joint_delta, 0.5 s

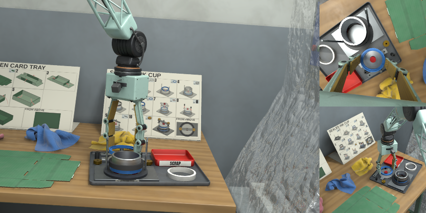R joints 35 53 83 0 45 -3, 773 -514 63, -1 0 -100, 52 85 -1, 97. Torso joints 143. Camera -554 -596 451, 98 -2 -18, -1 -100 7

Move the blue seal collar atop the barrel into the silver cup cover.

R500512508503471498490
